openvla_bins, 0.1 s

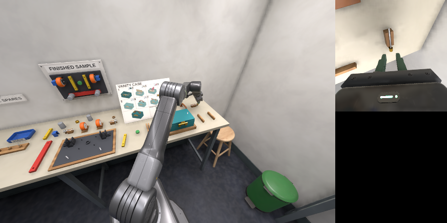R 272 -95 1011, 29 39 88, -32 -83 47, 27. Base. Camera 613, 0 -79 -61

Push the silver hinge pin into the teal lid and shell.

130 130 133 128 128 128 62 128 128 128
